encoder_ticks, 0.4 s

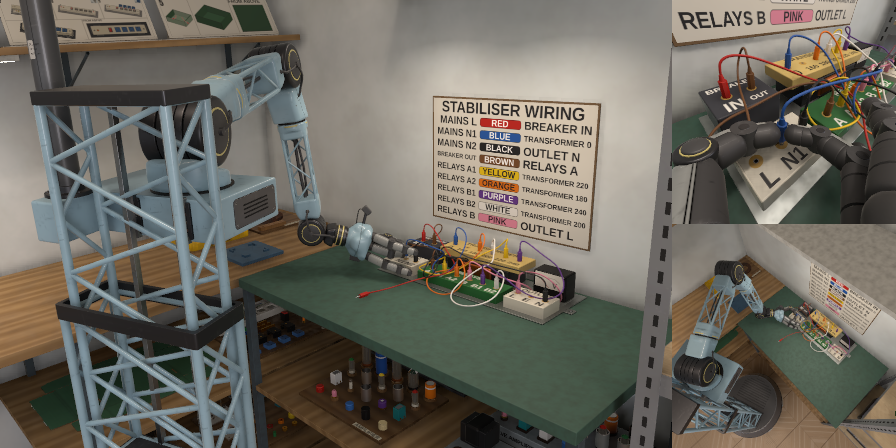R joints -12 75 -6 102 74 -67 89, 736 -176 904, 43 -86 -27, -90 -45 -1, 3, tips 0 -16 159, 30 94 177, 0 10 161, -30 95 176. Torso joints 706. Camera -857 -792 1505, 85 45 -29, 45 -89 -5
1910,2900,1975,3213,2894,1283,3063,3,0,-16,159,30,94,177,0,10,161,-30,95,176,706

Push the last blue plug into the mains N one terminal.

1910,2903,1975,3210,2894,1282,3065,0,0,-8,153,30,94,177,0,-3,152,-30,94,176,706
